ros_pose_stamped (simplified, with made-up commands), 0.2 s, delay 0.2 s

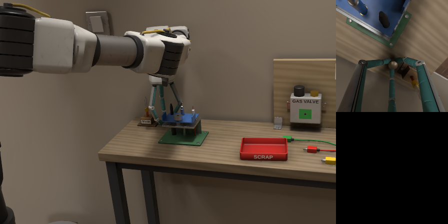R 677 -54 14, 0 0 -100, -23 97 0, 12, tips 0 -10 199, 11 7 199, -12 7 199. Base. Camera -430 -867 597, 75 55 -37, 55 -83 -10
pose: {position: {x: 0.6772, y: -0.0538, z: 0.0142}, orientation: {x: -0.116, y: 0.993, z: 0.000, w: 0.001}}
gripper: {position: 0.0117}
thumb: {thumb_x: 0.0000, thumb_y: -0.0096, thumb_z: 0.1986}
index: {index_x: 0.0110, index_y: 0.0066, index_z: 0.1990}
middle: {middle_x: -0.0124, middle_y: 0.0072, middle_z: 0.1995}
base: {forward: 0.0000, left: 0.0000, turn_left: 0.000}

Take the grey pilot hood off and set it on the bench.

pose: {position: {x: 0.6772, y: -0.0540, z: 0.0126}, orientation: {x: -0.115, y: 0.993, z: 0.000, w: 0.002}}
gripper: {position: 0.0000}
thumb: {thumb_x: 0.0000, thumb_y: 0.0023, thumb_z: 0.1946}
index: {index_x: -0.0087, index_y: -0.0030, index_z: 0.1901}
middle: {middle_x: 0.0096, middle_y: -0.0038, middle_z: 0.1895}
base: {forward: 0.0001, left: 0.0000, turn_left: 0.000}
